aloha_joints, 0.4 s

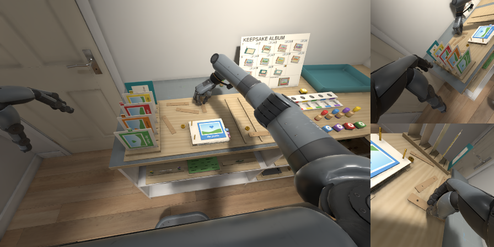R joints 62 31 -42 42 95 -80 -79, 683 -184 33, 0 0 -100, 0 100 0, 6, tips 16 35 124, 24 55 125, 6 60 124, -13 40 61. L joints 67 146 -64 136 -48 46 164, 373 294 307, 0 1 -100, -94 34 0, 96, tips 17 13 122, 29 -106 123, 6 -107 125, -18 -107 121. Torso joints 676. Base. Head -8 52. Camera 125 -10 573, 61 -9 -79, -14 -99 0
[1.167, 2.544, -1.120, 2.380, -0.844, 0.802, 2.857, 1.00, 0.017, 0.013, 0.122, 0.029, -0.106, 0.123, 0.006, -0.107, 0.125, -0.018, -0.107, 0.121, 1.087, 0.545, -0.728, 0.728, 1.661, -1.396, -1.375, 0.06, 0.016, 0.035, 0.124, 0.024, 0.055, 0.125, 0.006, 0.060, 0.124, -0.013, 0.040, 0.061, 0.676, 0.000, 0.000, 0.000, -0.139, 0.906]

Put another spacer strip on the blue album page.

[1.165, 2.541, -1.120, 2.378, -0.845, 0.802, 2.858, 1.00, 0.017, 0.013, 0.122, 0.029, -0.106, 0.123, 0.006, -0.107, 0.125, -0.018, -0.107, 0.121, 1.088, 0.569, -0.719, 0.776, 1.662, -1.413, -1.341, 0.00, 0.018, 0.048, 0.120, 0.023, 0.049, 0.122, 0.006, 0.055, 0.122, -0.013, 0.041, 0.057, 0.676, 0.000, 0.000, 0.000, -0.139, 0.906]
